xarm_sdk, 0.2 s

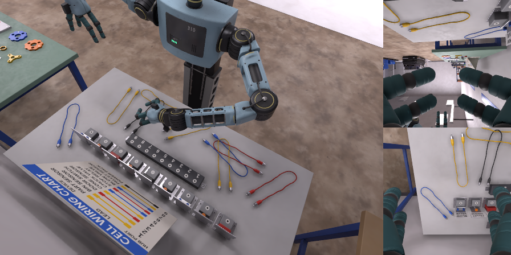R 353 -317 421, 0 0 -100, 0 100 0, 112, tips 19 -66 131, 19 66 131, -19 66 131, -19 -66 131. L 424 -13 203, -7 -88 -46, 99 -10 4, 24, tips 19 20 109, 19 -20 108, -19 -20 108, -19 20 108. Base. Camera 807 419 930, -49 -24 -84, -52 85 6
right.set_servo_cartesian([353.3, -317.5, 420.8, 179.9, -0.1, 180.0])
right.set_gripper_position(850)
right.move_thumb(18.6, -65.8, 131.2)
right.move_index(18.6, 65.7, 131.2)
right.move_middle(-18.6, 65.7, 131.2)
right.move_ring(-18.6, -65.7, 131.2)
left.set_servo_cartesian([424.3, -13.0, 202.6, 175.0, 62.4, 79.7])
left.set_gripper_position(182)
left.move_thumb(18.6, 20.1, 108.6)
left.move_index(18.6, -20.0, 108.2)
left.move_middle(-18.6, -20.0, 108.2)
left.move_ring(-18.6, 20.1, 108.2)
base.move(0.0, 0.0, 0.0)

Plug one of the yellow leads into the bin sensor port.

right.set_servo_cartesian([353.2, -317.6, 420.7, 179.9, -0.1, 180.0])
left.set_servo_cartesian([412.7, -16.2, 187.0, 206.3, 65.7, 122.0])
left.set_gripper_position(191)
left.move_thumb(18.6, 20.9, 109.0)
left.move_index(18.6, -20.4, 108.9)
left.move_middle(-18.6, -20.4, 108.9)
left.move_ring(-18.6, 21.1, 108.9)
base.move(-0.1, 0.1, 0.0)
